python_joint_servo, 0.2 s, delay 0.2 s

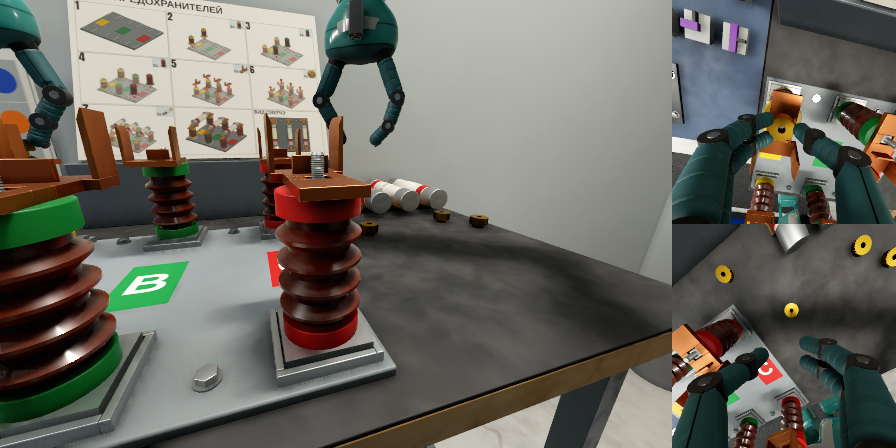R joints 115 77 -71 103 -76 96 3, 502 -243 154, 0 -1 -100, -64 -77 0, 32, tips 0 -25 146, 12 24 146, -12 24 147. L joints 124 48 -82 64 -76 95 -48, 621 135 153, -1 0 -100, -2 -100 0, 20, tips 0 18 146, 12 -18 147, -12 -19 147. Torso joints 392. Base. Camera 180 -43 142, 85 -44 -30, -46 -89 0
right.servo_j([2.003, 1.346, -1.244, 1.801, -1.325, 1.679, 0.057])
right.gripper.move(0.032)
right.move_thumb(0.000, -0.025, 0.146)
right.move_index(0.012, 0.024, 0.146)
right.move_middle(-0.012, 0.024, 0.147)
left.servo_j([2.165, 0.834, -1.432, 1.108, -1.327, 1.656, -0.840])
left.gripper.move(0.020)
left.move_thumb(0.000, 0.018, 0.146)
left.move_index(0.012, -0.018, 0.147)
left.move_middle(-0.012, -0.019, 0.147)
torso.move(0.392)
base.move(0.000, 0.000, 0.000)

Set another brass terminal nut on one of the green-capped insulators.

right.servo_j([1.818, 1.375, -1.292, 1.818, -1.456, 1.506, -0.013])
left.servo_j([2.141, 0.833, -1.380, 1.110, -1.360, 1.685, -1.496])
left.gripper.move(0.004)
left.move_thumb(0.000, 0.011, 0.143)
left.move_index(0.012, -0.013, 0.145)
left.move_middle(-0.012, -0.013, 0.145)
